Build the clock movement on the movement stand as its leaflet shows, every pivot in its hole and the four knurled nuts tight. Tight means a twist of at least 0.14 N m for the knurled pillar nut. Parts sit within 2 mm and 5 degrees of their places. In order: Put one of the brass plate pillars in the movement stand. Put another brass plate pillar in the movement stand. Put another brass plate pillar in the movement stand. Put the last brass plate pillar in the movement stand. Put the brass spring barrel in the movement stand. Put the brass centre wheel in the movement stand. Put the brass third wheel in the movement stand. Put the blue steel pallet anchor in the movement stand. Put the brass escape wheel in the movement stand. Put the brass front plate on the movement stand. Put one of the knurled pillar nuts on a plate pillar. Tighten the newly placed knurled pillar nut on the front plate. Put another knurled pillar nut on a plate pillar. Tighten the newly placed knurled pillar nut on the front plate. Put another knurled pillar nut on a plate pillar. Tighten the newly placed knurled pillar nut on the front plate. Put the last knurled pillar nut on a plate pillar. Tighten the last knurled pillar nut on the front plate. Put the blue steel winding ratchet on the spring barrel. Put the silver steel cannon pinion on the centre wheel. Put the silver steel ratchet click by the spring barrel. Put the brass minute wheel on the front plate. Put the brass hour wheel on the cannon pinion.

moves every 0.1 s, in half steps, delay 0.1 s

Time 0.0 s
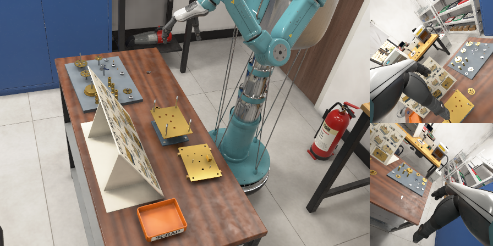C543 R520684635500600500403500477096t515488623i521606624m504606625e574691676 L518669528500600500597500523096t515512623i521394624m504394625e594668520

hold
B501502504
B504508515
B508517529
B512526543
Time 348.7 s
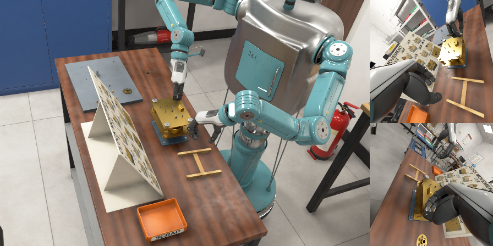C543 R521734532499600496467496406010t515534624i524560625m506559625e496668621 L543719462500600500593500463033t516477624i521429626m504429626e627701463

R502500499498604501500
R501500497499606503500e505524390
R501500497501590502500
R502500499501566502500t501513496i499494498m500494497
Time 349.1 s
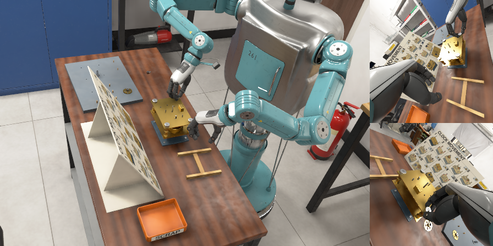C543 R521734531496600497418495443010t515534624i524559625m506558625e497674602 L543719462500600500593500462033t516477624i521429626m504429626e627701463

R500500500501538502500t501505498i500498499m500498499
Rt501500500i500501500m500501500
R500500500502502499500t500499500i500502500m500501500
Rt500499500i500502500m500502500
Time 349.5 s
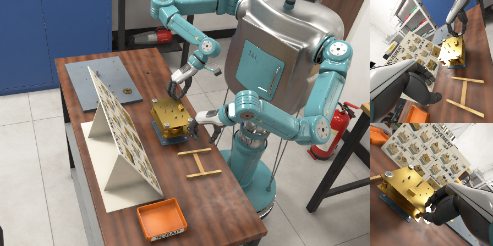C543 R521734531496600497410495457014t515532624i524561625m506560626e498676597 L543719462500600500593500462033t516477624i521429626m504429626e627701463

R500500500t500498500i500502500m500502500
Rt500498500i500503500m500503500
Ri500502500m500502500
Rm500503500
Rt500499500i500501500
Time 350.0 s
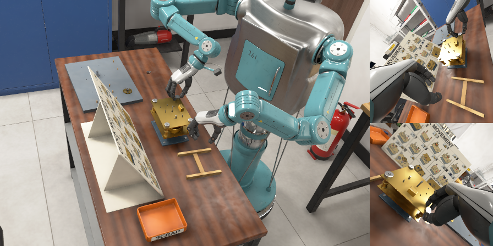C543 R521734531496600498410495457019t515530624i524564625m506564626e498676597 L543719462500600500593500462033t516477624i521429626m504429626e627701463

R500500500500498500500
R500500500500482500500e496488517
R498500501500460500500
R499500503500432500500
R499502503500408500500e492480601
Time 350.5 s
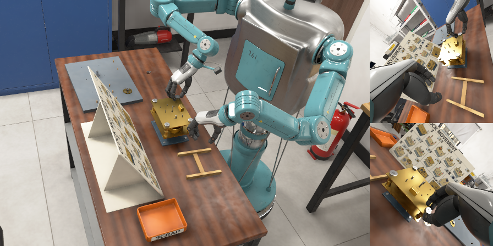C543 R521734531496600497425495434021t515529624i524565625m506565626e496673606 L543719462500600501593500462033t516477624i521429626m504429626e627701463

R499500503500398500500
R499500503499398498500
R498500501499410498500e504464552
R497498499499424498500
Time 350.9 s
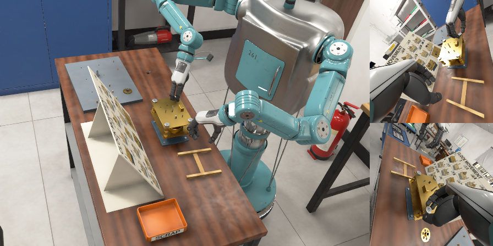C543 R521735532498600496480496402020t515529624i524565625m506565625e496667622 L543719462500600500593500462033t516477624i521429626m504429626e627701463

R497498499499434498500
R497498499499440498500
R497500499498444501500
R497500497498444501500e497520493
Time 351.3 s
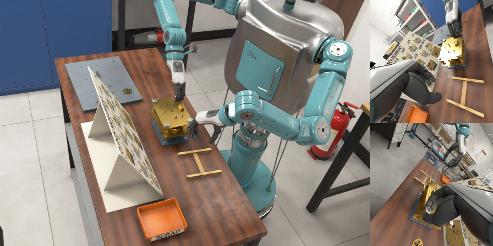C543 R521734532501600496527495404021t515529624i524565625m506565625e496661621 L543719462500600500593500462033t516477624i521429626m504429626e627701463

R499500498500442500500e495550489
R500500500502428499500
R500500500502412499500
R501500497499402498500
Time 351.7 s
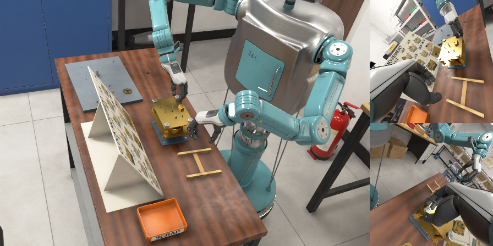C543 R520734532503600497568496427021t515529624i524565625m506565625e496671616 L543719462500600500593500462033t516477624i521429626m504429626e627701463

R501500497499398498500t500501500i500499500m500498500
R501500497500412500500t500504500i500496500m500495500
R499500498500434500500m500494499
R500500500501462502500t500504500i500496500m500494499
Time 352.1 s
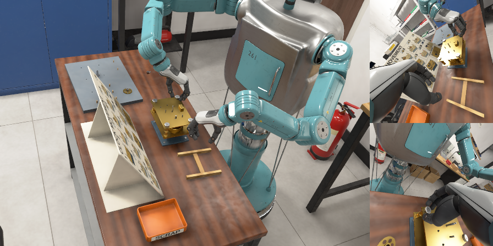C543 R521734531506600499599494484016t515531624i524563625m506562626e497676600 L543719462500600500593500463033t516477624i521429626m504429626e627701463

Rt500504500i499500500m500496500
R498502501501498502500t500501500i499500500m500499500
Rt501507498i499496499m500497498
Rt502514495i499492497m499493496
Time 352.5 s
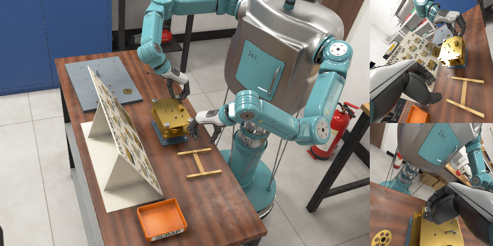C543 R521734531505600500600495495012t515534624i524562625m506560625e498676598 L543719462500600500593500462033t516477624i521429626m504429626e627701463

R501502502500516500500t502516494i499491497m499492496e496492517
R501502502500538500500t501514495
R499500503500564500500t501512496i499493498m500494498
R502500504500586500500t501511497i499494499
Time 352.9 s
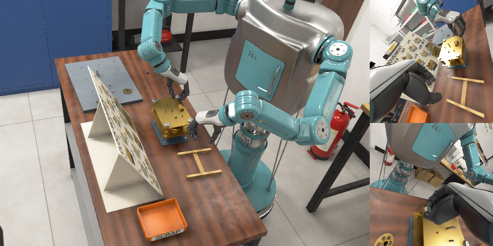C543 R521734531505600499595495470009t515535624i524560625m506559625e496674605 L543719462500600501593500462033t516477624i521429626m504429626e627701463

R502500504500596500500t502513496i498493498m500493497e496478590
R501502502500598500500t502515495i498492498m500492497
R501502502500586500500i498492497e503458555
R501500502498572501500
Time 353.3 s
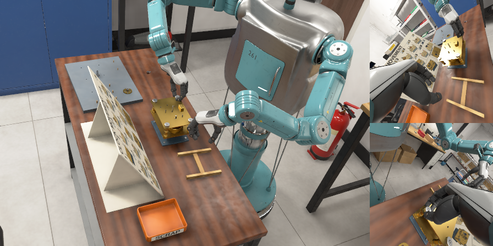C543 R521734532502600496550496414009t514535624i524560625m506559625e496668620 L543719462500600500593500463033t516477624i521429626m504429626e627701463

R501502502500564500500
R503502501499562498500e502498516
R503502501499562498500e501534519
R503502501500566500500e500556515
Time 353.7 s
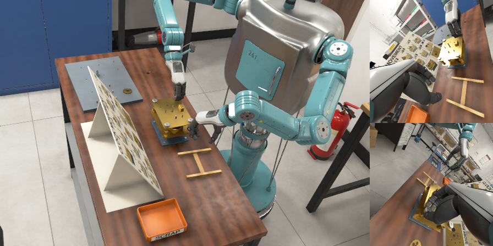C543 R521734532500600495513495401009t514535624i524560625m506559625e496667624 L543719462500600501593500462033t516477624i521429626m504429626e627701463

R503502501500574500500e500558496
R502502499500588500500
R502500499500588500500
R502500499498574501500
